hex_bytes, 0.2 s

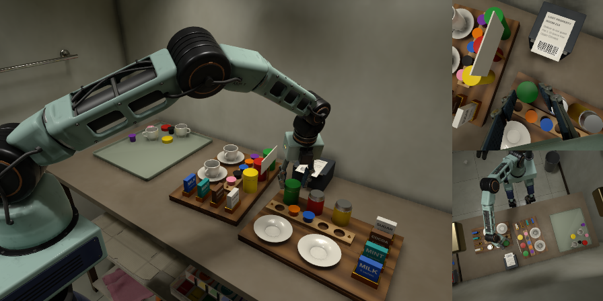R 204 542 775, -2 97 26, 100 0 6, 58. Base. Camera 1424, -1 49 87, 100 1 0

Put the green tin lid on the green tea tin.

8077F87FC81B8017F8880800800800
